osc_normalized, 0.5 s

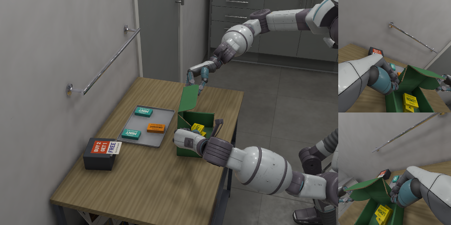R 723 -51 165, 15 85 -51, 98 -17 -1, 0, tips 20 50 153, 30 62 155, 6 62 154. L 776 245 164, -14 -86 -50, -99 16 0, 0, tips 20 -50 153, 30 -63 155, 6 -61 154. Base. Camera 862 1434 1128, -1 -81 -59, -100 3 -2

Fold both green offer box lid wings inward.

[0.013, 0.235, 0.000, 0.000, 0.000, 0.000, 1.00, -0.002, 0.011, -0.004, -0.001, 0.009, -0.004, 0.002, -0.001, -0.004, -0.066, -0.226, -0.003, 0.000, 0.000, 0.000, 1.00, 0.001, -0.002, -0.001, 0.000, -0.015, -0.004, -0.001, -0.025, 0.008, 0.000, 0.000, 0.000]
